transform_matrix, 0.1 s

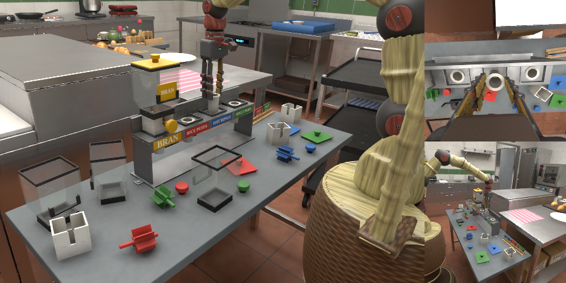R 640 25 226, 0 -1 -100, 6 -100 1, 45. Base. Camera -149 815 566, 64 -64 -43, -70 -72 3
matrix: 0.998 0.061 -0.004 0.640 0.061 -0.998 -0.009 0.025 -0.004 0.009 -1.000 0.226; gripper: 0.045
base: 0.000 0.000 0.000

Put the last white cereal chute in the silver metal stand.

matrix: 0.998 0.061 -0.005 0.641 0.061 -0.998 -0.009 0.025 -0.006 0.009 -1.000 0.226; gripper: 0.043
